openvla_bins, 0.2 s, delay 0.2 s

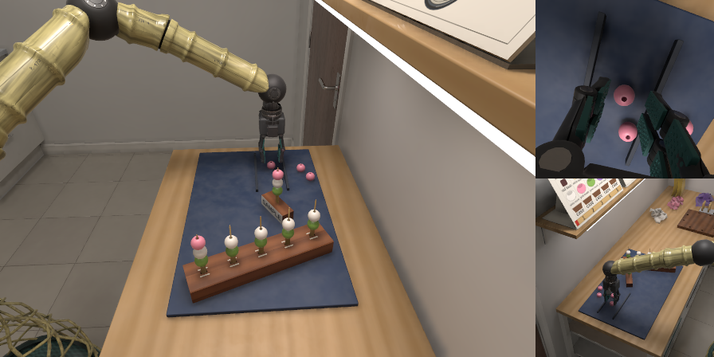R 13 -81 1083, 0 81 59, 100 -4 6, 46. Base. Camera 647, 0 -80 -59

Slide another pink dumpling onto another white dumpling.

128 138 136 128 128 128 105 128 128 128
